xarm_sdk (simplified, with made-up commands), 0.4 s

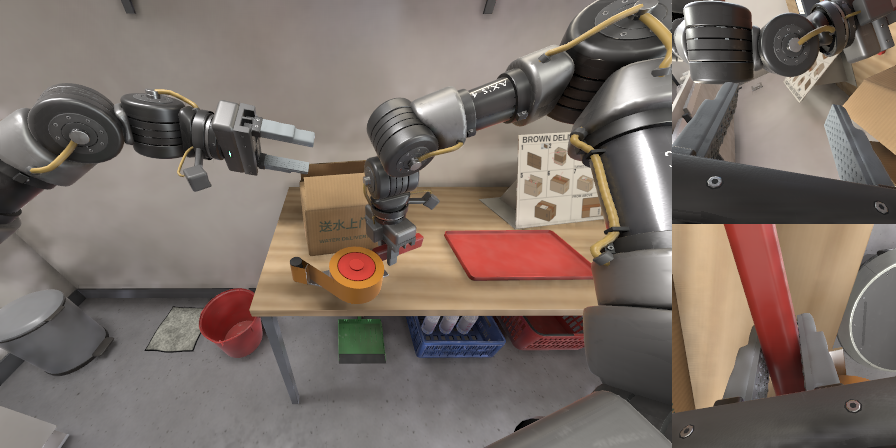R 457 -249 109, 2 -14 -99, -99 -13 0, 22. L 495 -83 351, -23 -95 -22, 58 5 -81, 68. Base. Head -17 38. Camera 133 -25 490, 76 -23 -61, -30 -96 0
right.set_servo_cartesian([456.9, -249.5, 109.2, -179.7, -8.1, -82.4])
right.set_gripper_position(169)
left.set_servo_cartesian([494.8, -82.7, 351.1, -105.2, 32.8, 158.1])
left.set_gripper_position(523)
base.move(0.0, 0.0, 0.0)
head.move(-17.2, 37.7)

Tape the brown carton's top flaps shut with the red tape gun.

right.set_servo_cartesian([459.1, -265.9, 122.5, -178.0, -8.4, -82.4])
right.set_gripper_position(0)
left.set_servo_cartesian([492.3, -90.7, 362.5, -106.1, 33.5, 156.8])
left.set_gripper_position(577)
base.move(0.2, 0.0, 0.0)
